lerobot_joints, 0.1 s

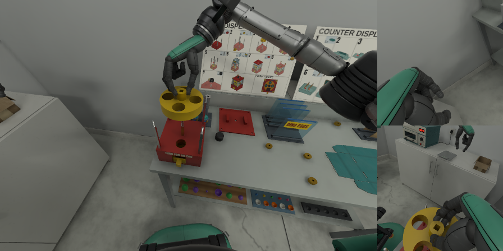R joints 95 31 -74 78 127 -87 -29, 459 -26 1078, -43 4 -90, 3 100 3, 19, tips 15 29 124, 23 64 126, 5 63 126, -10 43 56, -22 42 51. L joints 52 100 -30 105 104 -66 -5, 455 441 1088, 0 0 -100, -97 25 0, 13, tips 15 -27 124, 15 -67 126, 6 -43 74, -10 -40 66, -21 -39 60. Torso joints 245. Base. Head -6 41. Camera 137 -9 1294, 66 -8 -75, -11 -99 1
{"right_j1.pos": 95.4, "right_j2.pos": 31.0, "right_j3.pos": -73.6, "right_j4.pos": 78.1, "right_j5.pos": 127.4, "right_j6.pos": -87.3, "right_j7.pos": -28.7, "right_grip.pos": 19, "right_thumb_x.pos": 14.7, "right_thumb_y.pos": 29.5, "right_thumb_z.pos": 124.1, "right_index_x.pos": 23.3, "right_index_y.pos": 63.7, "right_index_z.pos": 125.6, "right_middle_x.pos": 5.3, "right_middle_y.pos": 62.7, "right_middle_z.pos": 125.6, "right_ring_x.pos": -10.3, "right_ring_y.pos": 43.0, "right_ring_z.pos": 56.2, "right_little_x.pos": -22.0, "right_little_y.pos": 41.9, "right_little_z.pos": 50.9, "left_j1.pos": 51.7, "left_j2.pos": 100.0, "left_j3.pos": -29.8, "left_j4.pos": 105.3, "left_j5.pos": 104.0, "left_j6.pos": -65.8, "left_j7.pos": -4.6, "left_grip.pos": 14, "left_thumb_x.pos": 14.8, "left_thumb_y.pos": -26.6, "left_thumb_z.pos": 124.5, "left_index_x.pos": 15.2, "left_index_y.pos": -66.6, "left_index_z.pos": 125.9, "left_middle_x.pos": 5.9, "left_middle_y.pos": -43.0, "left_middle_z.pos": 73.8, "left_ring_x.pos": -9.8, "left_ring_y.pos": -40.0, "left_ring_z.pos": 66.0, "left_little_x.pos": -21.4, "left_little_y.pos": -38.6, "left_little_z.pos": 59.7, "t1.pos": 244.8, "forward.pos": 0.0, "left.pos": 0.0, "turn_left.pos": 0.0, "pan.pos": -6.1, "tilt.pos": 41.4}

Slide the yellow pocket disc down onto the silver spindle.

{"right_j1.pos": 94.9, "right_j2.pos": 31.2, "right_j3.pos": -73.7, "right_j4.pos": 78.4, "right_j5.pos": 127.1, "right_j6.pos": -86.9, "right_j7.pos": -28.9, "right_grip.pos": 4, "right_thumb_x.pos": 17.6, "right_thumb_y.pos": 55.6, "right_thumb_z.pos": 114.9, "right_index_x.pos": 21.3, "right_index_y.pos": 48.8, "right_index_z.pos": 120.5, "right_middle_x.pos": 5.2, "right_middle_y.pos": 49.6, "right_middle_z.pos": 119.4, "right_ring_x.pos": -10.4, "right_ring_y.pos": 43.3, "right_ring_z.pos": 56.1, "right_little_x.pos": -21.4, "right_little_y.pos": 41.2, "right_little_z.pos": 51.2, "left_j1.pos": 51.7, "left_j2.pos": 100.0, "left_j3.pos": -29.9, "left_j4.pos": 105.3, "left_j5.pos": 104.0, "left_j6.pos": -65.8, "left_j7.pos": -4.6, "left_grip.pos": 14, "left_thumb_x.pos": 14.6, "left_thumb_y.pos": -26.7, "left_thumb_z.pos": 124.5, "left_index_x.pos": 15.0, "left_index_y.pos": -66.3, "left_index_z.pos": 125.8, "left_middle_x.pos": 5.7, "left_middle_y.pos": -43.3, "left_middle_z.pos": 73.4, "left_ring_x.pos": -10.0, "left_ring_y.pos": -40.0, "left_ring_z.pos": 66.4, "left_little_x.pos": -21.0, "left_little_y.pos": -39.1, "left_little_z.pos": 59.3, "t1.pos": 244.8, "forward.pos": 0.1, "left.pos": 0.1, "turn_left.pos": 0.0, "pan.pos": -6.0, "tilt.pos": 41.4}
